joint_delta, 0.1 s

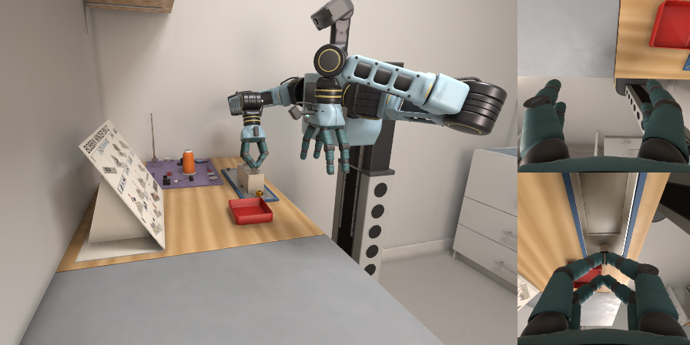R joints 72 41 -79 130 -101 78 89, 330 -17 113, 1 34 -94, -100 2 -1, 0, tips 18 -7 130, 19 10 130, -19 5 130, -19 -5 130. L joints 97 103 -75 137 -75 106 -54, 284 361 219, 0 0 -100, 0 -100 0, 112, tips 19 66 131, 19 -66 131, -19 -66 131, -19 66 131. Torso joints 679. Base. Camera 658 1001 406, -30 -91 -29, -95 31 2

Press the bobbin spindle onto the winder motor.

R501502504500507500498499t500523487i500467479m500470479r500530478 L501498501498501502501500 T499 B500500500
